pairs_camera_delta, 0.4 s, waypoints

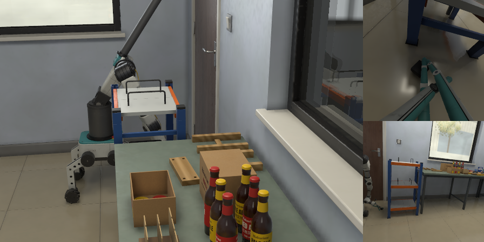R -127 555 3126, 5 75 -66, -97 19 14, 50, tips 0 79 173, -2 13 213, 2 2 213. Base. Camera 1620, -1 -94 -34

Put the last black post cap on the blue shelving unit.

position x=+0 y=-29 z=-11 rotation rx=+0.4 ry=+0.0 rz=+0.1 grip=-3 thumb thumb_x=+0 thumb_y=+0 thumb_z=+0 index index_x=-2 index_y=-7 index_z=-1 middle middle_x=-9 middle_y=+4 middle_z=+1 | base forward=+0 left=+0 turn_left=+0.0
